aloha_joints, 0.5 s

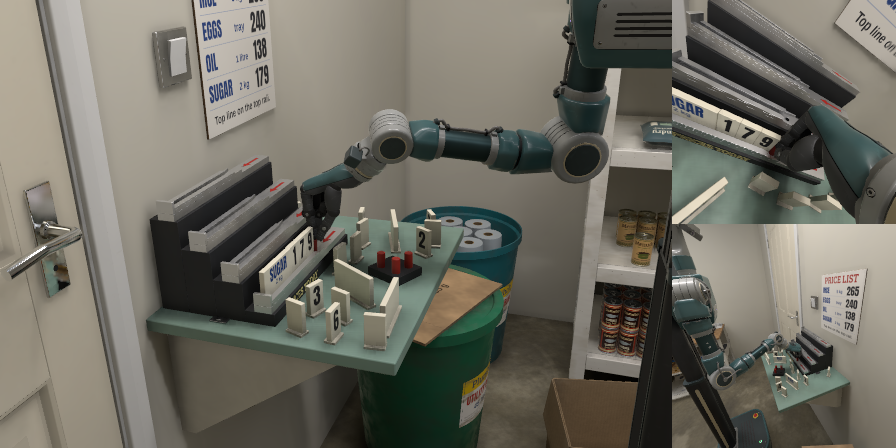R joints 0 11 -21 105 -8 -60 39, 504 -82 874, 14 12 -98, 98 -16 12, 0, tips 15 39 124, 17 50 125, 7 43 69, -10 41 61, -21 40 55. Torso joints 844. Base. Camera 128 951 1331, 29 -88 -37, -95 -30 -4
[0.002, 0.200, -0.368, 1.833, -0.139, -1.045, 0.673, 0.00, 0.015, 0.039, 0.124, 0.017, 0.050, 0.125, 0.007, 0.043, 0.069, -0.010, 0.041, 0.061, -0.021, 0.040, 0.055, 0.844, 0.000, 0.000, 0.000]

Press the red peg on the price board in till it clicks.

[0.023, 0.265, -0.393, 1.918, -0.034, -1.101, 0.610, 0.11, 0.015, 0.025, 0.124, 0.016, 0.068, 0.126, 0.007, 0.044, 0.073, -0.010, 0.040, 0.063, -0.021, 0.040, 0.057, 0.844, 0.000, 0.000, 0.000]
